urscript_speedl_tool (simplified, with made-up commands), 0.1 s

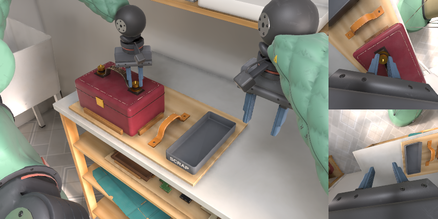R 192 396 451, 0 100 0, -77 0 64, 50. L -100 538 813, 0 100 0, -99 0 -10, 23. Camera 708, -1 63 78, 100 1 0

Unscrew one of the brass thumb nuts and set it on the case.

right: speedl(in_tool([-0.003, 0.002, 0.000, 0.00, 0.00, 0.00]), a=5)
right: rq_move(138)
left: speedl(in_tool([-0.002, -0.001, 0.002, 0.00, 0.00, 0.00]), a=5)
left: rq_move(167)
